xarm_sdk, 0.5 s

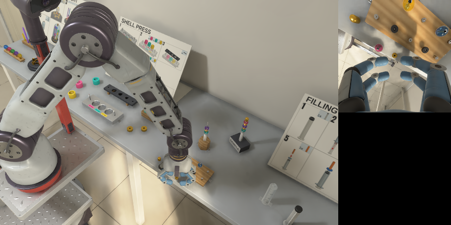R 667 298 821, 0 0 -100, 83 55 0, 23, tips 18 -20 130, 18 19 131, -18 20 131, -18 -20 131. Camera 965 -155 1697, -43 57 -71, 79 62 2
arm.set_servo_cartesian([666.5, 297.6, 820.6, 179.8, -0.1, 123.4])
arm.set_gripper_position(154)
arm.move_thumb(18.4, -19.5, 130.4)
arm.move_index(18.4, 19.3, 130.7)
arm.move_middle(-18.4, 19.7, 130.6)
arm.move_ring(-18.4, -19.7, 130.7)

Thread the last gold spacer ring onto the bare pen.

arm.set_servo_cartesian([666.6, 298.7, 796.6, 179.7, -0.1, 123.4])
arm.set_gripper_position(153)
arm.move_index(18.4, 19.4, 130.6)
arm.move_middle(-18.4, 20.1, 130.1)
arm.move_ring(-18.4, -20.0, 130.1)
